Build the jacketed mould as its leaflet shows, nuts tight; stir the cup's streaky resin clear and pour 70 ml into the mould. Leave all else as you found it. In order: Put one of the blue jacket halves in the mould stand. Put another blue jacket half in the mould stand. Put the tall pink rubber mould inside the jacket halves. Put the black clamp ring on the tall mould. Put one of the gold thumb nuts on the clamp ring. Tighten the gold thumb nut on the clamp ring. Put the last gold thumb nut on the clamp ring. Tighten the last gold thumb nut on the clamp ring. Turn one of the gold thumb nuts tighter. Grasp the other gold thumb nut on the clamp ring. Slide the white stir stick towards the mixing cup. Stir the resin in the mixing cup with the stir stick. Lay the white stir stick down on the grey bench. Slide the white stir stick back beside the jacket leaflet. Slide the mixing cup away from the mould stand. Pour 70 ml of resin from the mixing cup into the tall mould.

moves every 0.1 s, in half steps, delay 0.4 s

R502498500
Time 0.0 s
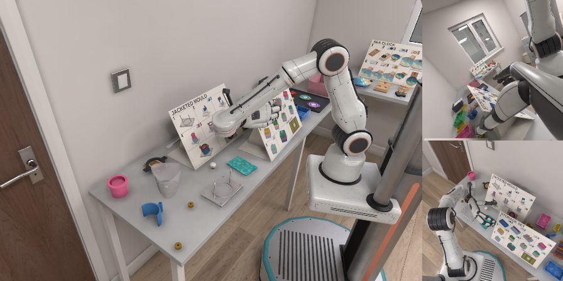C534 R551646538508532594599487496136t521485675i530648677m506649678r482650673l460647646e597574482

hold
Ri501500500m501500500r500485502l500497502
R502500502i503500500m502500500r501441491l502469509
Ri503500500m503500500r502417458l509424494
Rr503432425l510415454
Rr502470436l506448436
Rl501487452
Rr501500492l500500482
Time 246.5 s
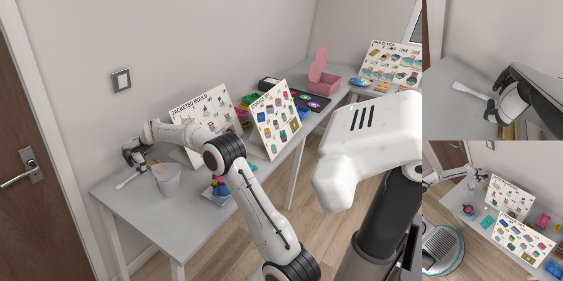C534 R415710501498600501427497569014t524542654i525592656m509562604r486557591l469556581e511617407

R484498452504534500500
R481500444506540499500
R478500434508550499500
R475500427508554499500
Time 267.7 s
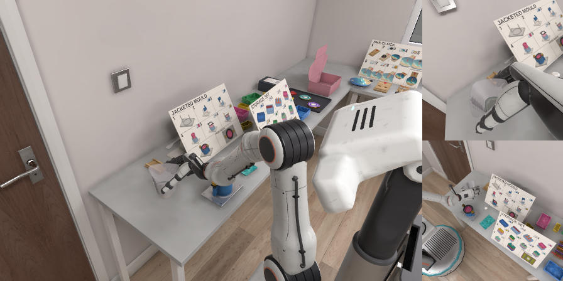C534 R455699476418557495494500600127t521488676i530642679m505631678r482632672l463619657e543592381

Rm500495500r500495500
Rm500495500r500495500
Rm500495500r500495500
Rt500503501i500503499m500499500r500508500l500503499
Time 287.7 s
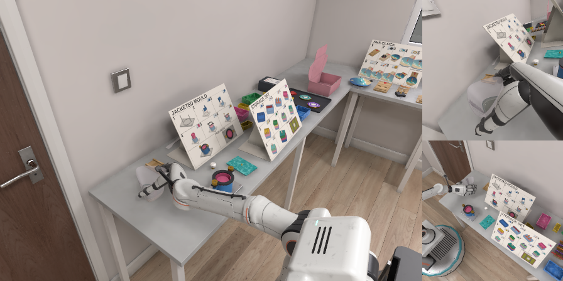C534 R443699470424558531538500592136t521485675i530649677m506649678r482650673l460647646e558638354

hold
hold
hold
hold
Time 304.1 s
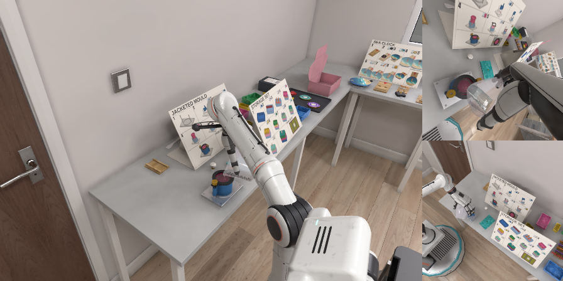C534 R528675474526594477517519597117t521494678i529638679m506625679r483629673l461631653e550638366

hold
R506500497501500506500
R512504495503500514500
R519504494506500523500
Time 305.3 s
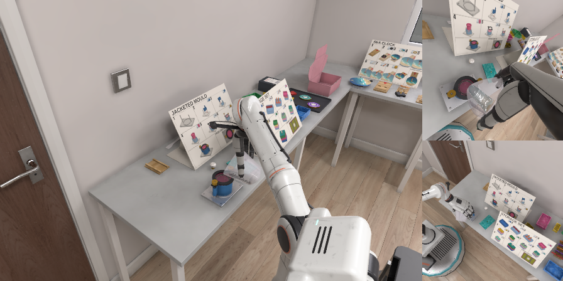C534 R532677473503598482511518598117t521494678i529638679m506625679r483629673l461631653e555637355

hold
hold
hold
hold
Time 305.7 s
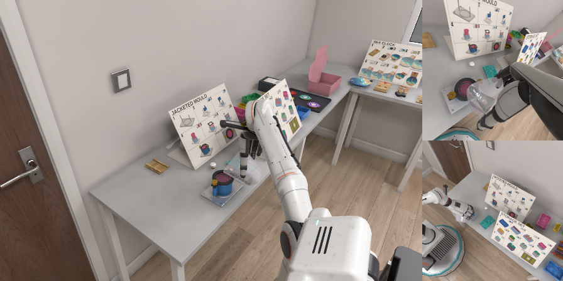C534 R533678473493599485511516598117t521494678i529638679m506625679r483629673l461631653e555638351

hold
hold
R500498498
hold
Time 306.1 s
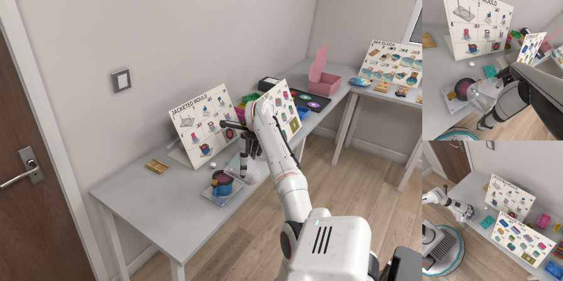C534 R533677473493599485511516598117t521494678i529638679m506625679r483629673l461631653e555638351

Rt499519503i501491502m500492500
hold
hold
hold
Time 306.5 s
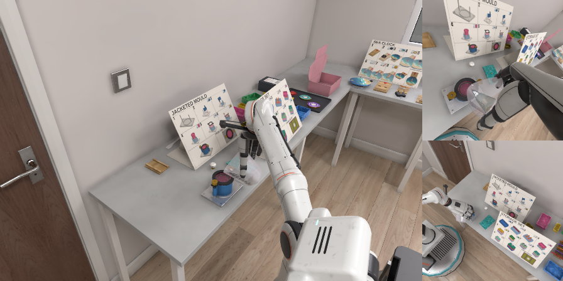C534 R533677472493599485511516598117t521494678i529638679m506625679r483629673l461631653e555638351

hold
hold
Rt501520503
hold
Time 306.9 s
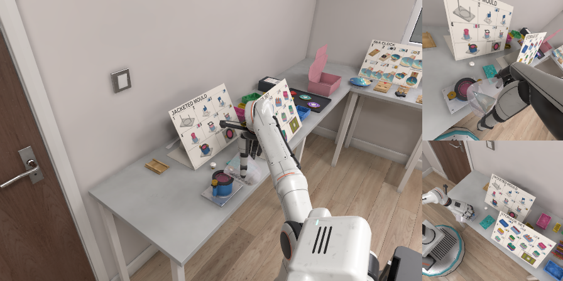C534 R533677472493599485511516598117t520493678i530638679m506625679r483629673l461631653e555638351

hold
hold
hold
Rt502519503m499492499
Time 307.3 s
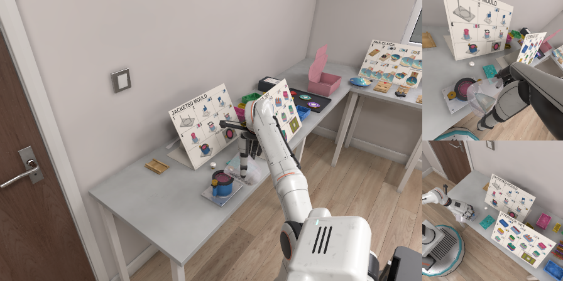C534 R533677472493599485511516598117t520493678i530638679m506625679r483629673l461631653e555638351

hold
hold
hold
hold
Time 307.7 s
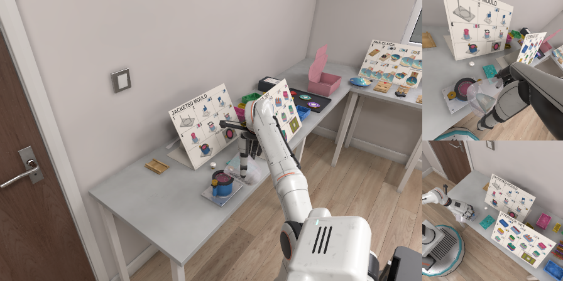C534 R533677472493599485511516598117t520494678i530638679m506625679r483629673l461631653e555638351

hold
R508496497501498506500
R520494496503498512500
R539490492506500523500
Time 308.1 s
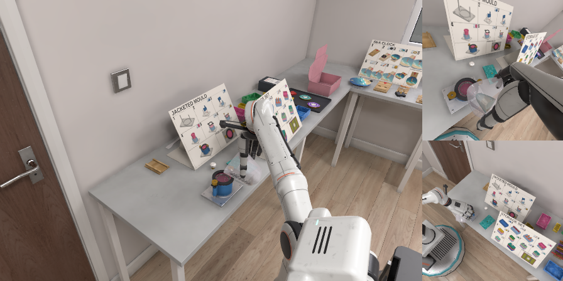C534 R533677472493599485511516598117t521494678i530638679m505624679r483629673l461631653e555638351

R543484490507502529500
R521474494506502523500
R486468499503504512500
R452452500503506510500
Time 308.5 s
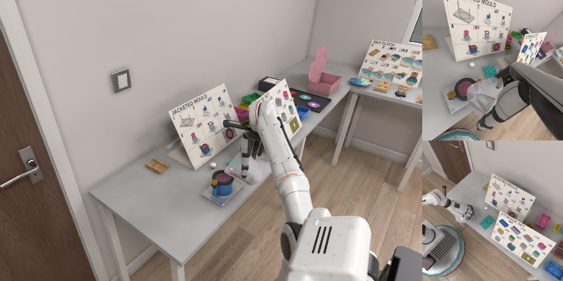C534 R535677472489598486509515598117t521494678i530638679m505624679r483629673l461631653e555638350

R430436500505508514500
R414436500508510519500
R405452501508512523500
R400472501510512525500
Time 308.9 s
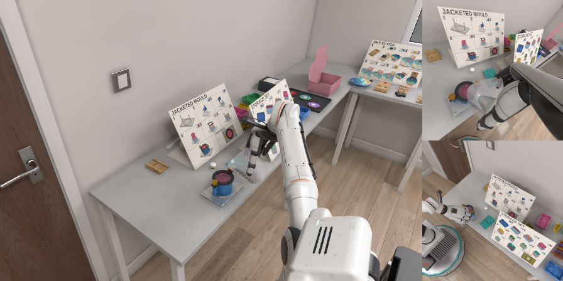C534 R537672471473596490508513599117t521494678i530638679m505624679r483629673l461631653e554638346

R393486502510512527500
R392496500512512527500
R392502500512514527500
R392508500512514527500
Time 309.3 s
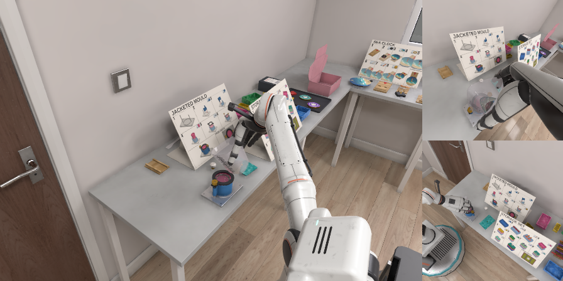C534 R519660472461592497514510599117t521494678i530638679m505624679r483629673l461631653e556638345

R394514500512514527500
R396530500512514527500
R404550499512514523500t500519503i499492501m501493500
R416572500510512521500
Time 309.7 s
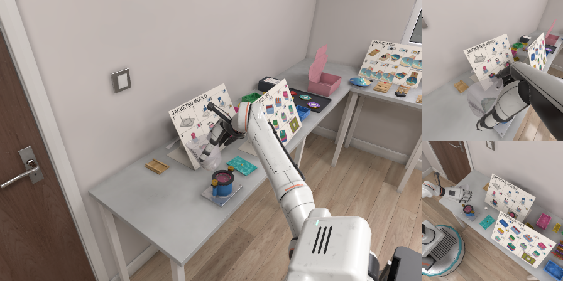C534 R495658473445583508522505597117t521494678i530638679m505624679r483629673l461631653e559639342

R428586499510510519500
R442590499509506515500
R452586498505506512500t500520502i500493501m500491499l500500501
R464578499503504510500
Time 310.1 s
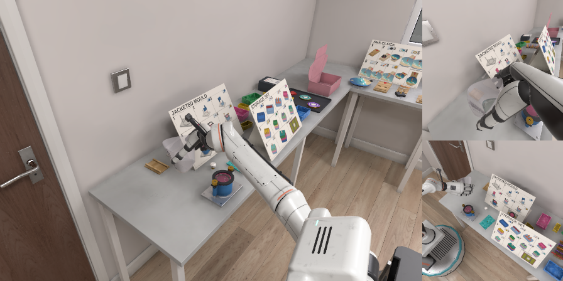C534 R472663474433571521531502595116t521494678i530638679m505624679r483629673l461631653e563639343

R474570500503502506500
R486558499502502504500
R496552498
R502538500
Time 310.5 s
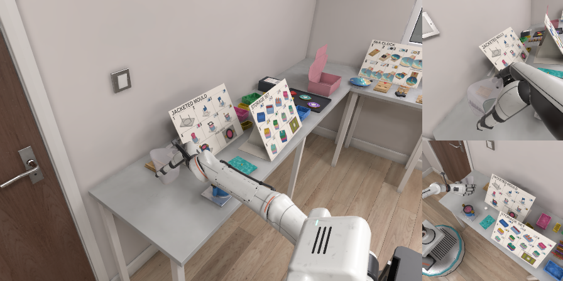C534 R458681475427562529537500593115t521494678i529636679m506625679r483629673l461631653e563639346

R502524500
R502516500
R502510500
hold
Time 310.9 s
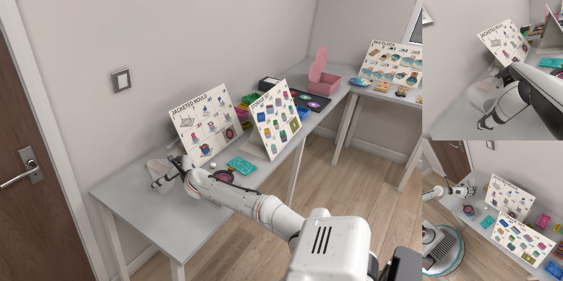C534 R454694475425559531538500592114t521495677i529636679m506625679r483629673l461631654e561638350

hold
hold
hold
R500502500
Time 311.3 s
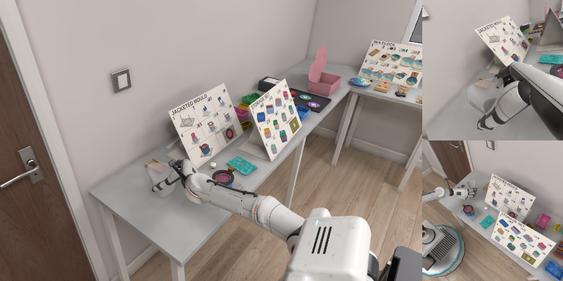C534 R454699475425559531538500592114t521495677i529636679m506625679r483629673l461631654e560638350

Rt501514502i501495501m500493500
Rt500505501i500498500m500498500
R502500500t500499500i500501500m500501500r500501500
Rt500499500m500501500r500502500l500502500
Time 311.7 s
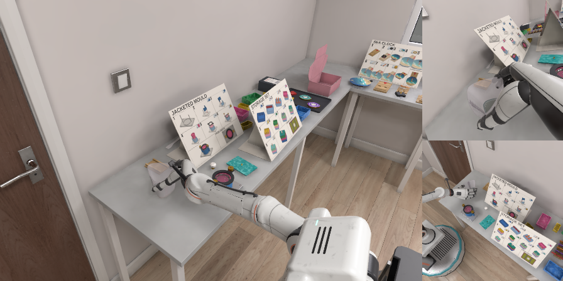C534 R454699475425559531538500592114t521495677i529636679m506625679r483629673l461631654e560638350

Rt500499500i500502500m500502500r500503500l500503499
Rt500499500i500501501m500502500r500503500l500503499
Rt500496499i500501501m500507500r500507500l500505498
Rt500493499i500504500m500517500r500513500l500511495
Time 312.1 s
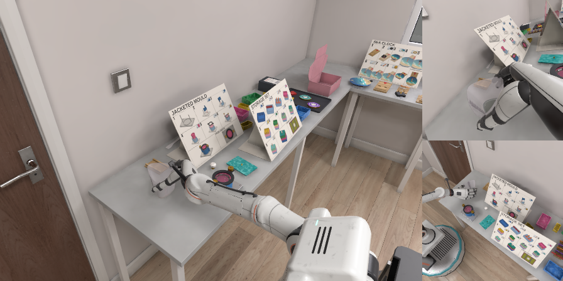C534 R454699475425559531538500592116t521494677i529636679m506626679r483629673l461631654e560638351

Rt501493498i501509497m500520499r500516500l500511495
Rt501495499i501510497r500510500l499510495
Ri502509497r500505500
Rt500501500i501505498l500502499
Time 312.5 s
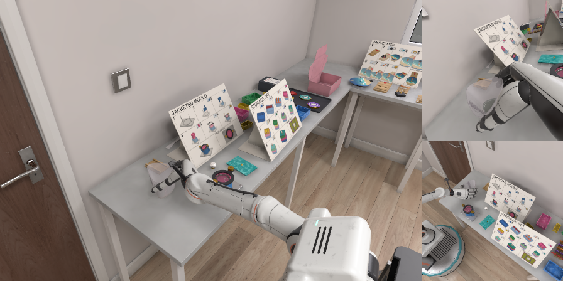C534 R454699475425559531538500592124t521490676i529641679m506629679r482633673l461635652e560638351

Ri500501500
R502500500i500499501
R502500502
hold
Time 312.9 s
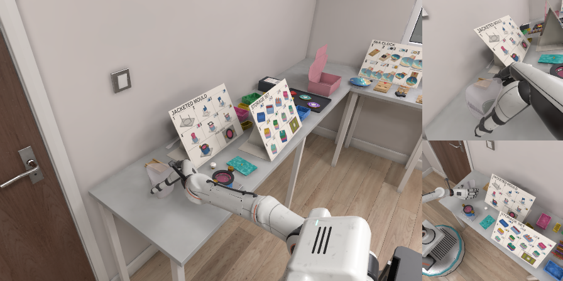C534 R454699475425559531538500592136t522482674i530649677m506649678r482649673l460647646e560638351

R502498500
R506494499
R512488495
R521480492
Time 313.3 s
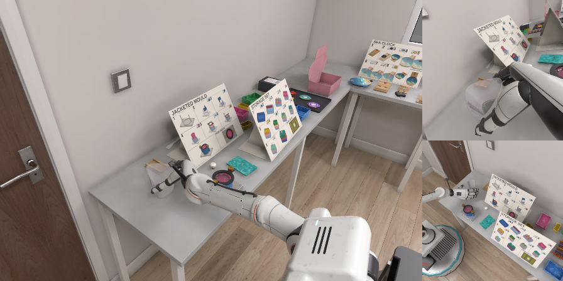C534 R454699475425559531538500592136t521484675i530648677m506649678r482650673l460647646e560638351

R527472488
R527462488
R525452490500498498500
R519440494499496494500
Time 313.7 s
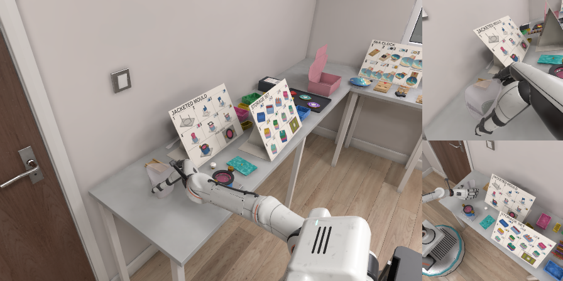C534 R455698475425559531538500592136t521484675i530647677m506649678r482650673l460647646e561638350

R512428497497494490500
R506422499495492489500
R504426498497492490500
R502444498499492492500
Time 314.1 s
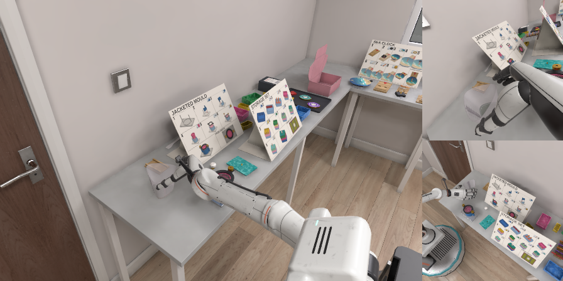C534 R461690473425559531538500592136t521484675i530647677m506649678r482649673l460647646e565639344

R502464498498496496500
R502484500498498498500
hold
hold
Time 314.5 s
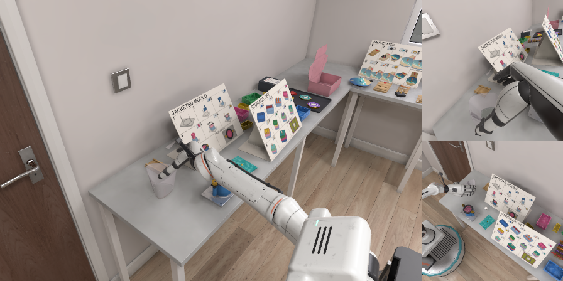C534 R463675472429565526534500594136t521484675i530647677m506649678r482649673l460647646e566639342

R500500500
hold
hold
hold
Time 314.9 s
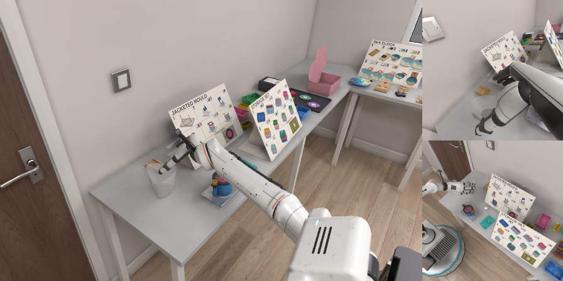C534 R464670471430567523532500595136t522484675i530647677m506649678r482649673l460647646e565639343

hold
hold
hold
hold
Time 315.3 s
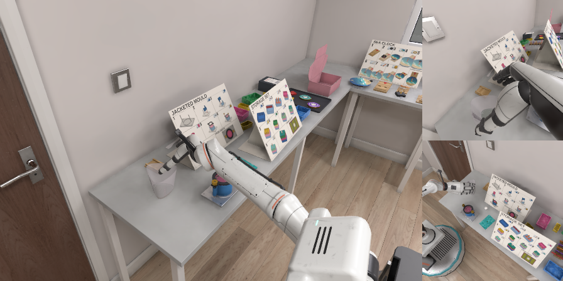C534 R464670472430567523532500595136t522484675i530647677m506649678r482649673l460647646e565639343

hold
hold
hold
hold
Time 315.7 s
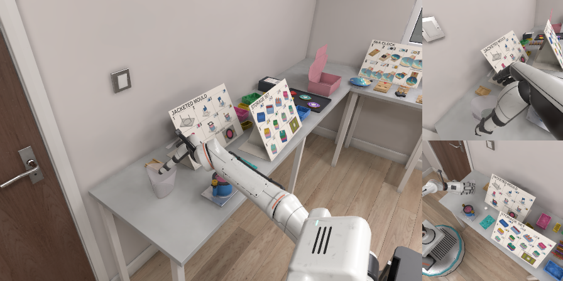C534 R464670472430567523532500595136t522484675i530647677m506649678r482649673l460647646e565639343

hold
hold
hold
hold
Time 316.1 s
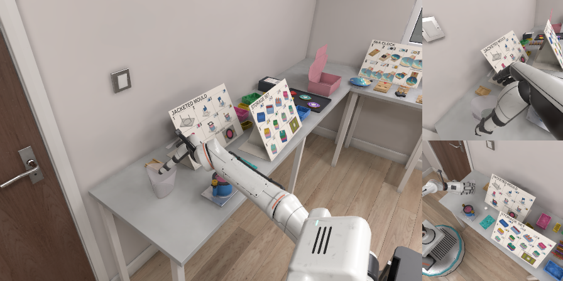C534 R464670471430567523532500595136t522484675i530647677m506649678r482649673l460647646e565639343

hold
hold
hold
hold
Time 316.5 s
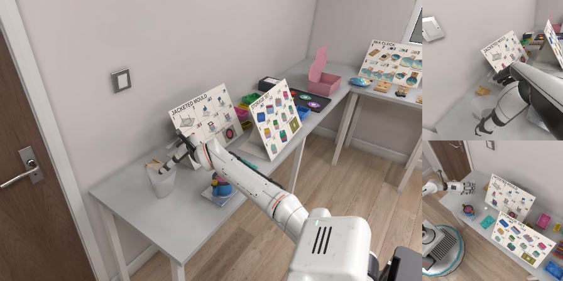C534 R464670472430567523532500595136t522484675i530647677m506649678r482649673l460647646e565639343

hold
hold
hold
hold
